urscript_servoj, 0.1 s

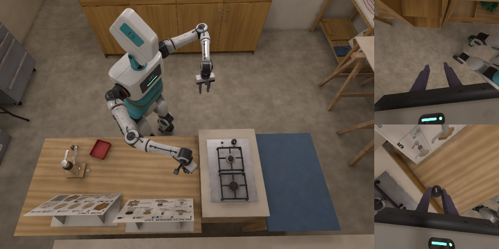R joints 91 31 -79 47 82 -99 115, 617 -323 999, 0 0 -100, -99 16 0, 33. L joints 109 58 -107 118 99 -85 12, 399 253 978, 0 0 -100, -71 -70 0, 47. Torso joints 382. Base. Camera 836 -613 2258, -27 39 -88, 84 55 -2
servoj([1.5845, 0.5384, -1.3761, 0.8193, 1.4382, -1.7296, 2.0047]) # right
rq_move(190) # right
servoj([1.9085, 1.0149, -1.8703, 2.0533, 1.7217, -1.4801, 0.2161]) # left
rq_move(162) # left
set_torso([0.382])
set_base([0.000, 0.000, 0.0000])

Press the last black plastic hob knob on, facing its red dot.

servoj([1.5839, 0.5432, -1.3750, 0.8279, 1.4383, -1.7272, 2.0083]) # right
rq_move(210) # right
servoj([1.9086, 1.0130, -1.8707, 2.0524, 1.7222, -1.4818, 0.2169]) # left
set_base([0.003, 0.001, 0.1151])
